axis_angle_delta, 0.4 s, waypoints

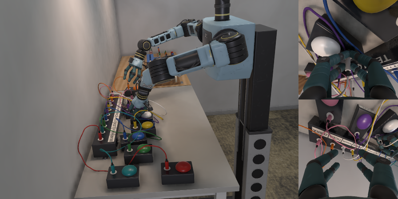R 508 -345 208, 46 29 -84, -51 86 1, 45, tips 19 -31 131, 19 31 131, -19 30 131, -19 -30 131. L 473 -160 67, 31 -35 -89, 75 66 0, 0, tips 19 7 127, 19 -3 126, -19 -12 130, -19 11 129. Base. Camera 355 1197 705, 3 -92 -38, -100 0 -8

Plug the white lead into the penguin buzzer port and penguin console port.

right position: 0.0 0.0 0.1; gripper: 4.5; thumb: 0.0 0.0 0.0; index: 0.0 0.0 0.0; middle: 0.0 0.0 0.0; ring: 0.0 0.0 0.0
left position: -0.2 0.2 -0.3; rotation: -0.78 -0.63 0.00 5.3; thumb: 0.0 -2.0 -1.2; index: 0.0 2.8 -2.3; middle: 0.0 3.9 -2.9; ring: 0.0 -3.8 -2.9
base: 0.0 0.0 0.0
